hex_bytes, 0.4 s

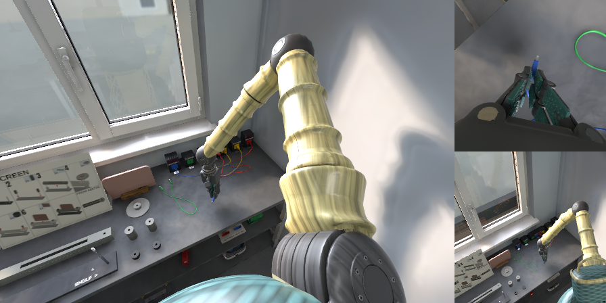R -61 778 584, 12 99 -10, -92 15 35, 8. Camera 843, 0 66 75, 100 0 0

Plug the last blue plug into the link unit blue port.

66E85B6D188452EC20FFF
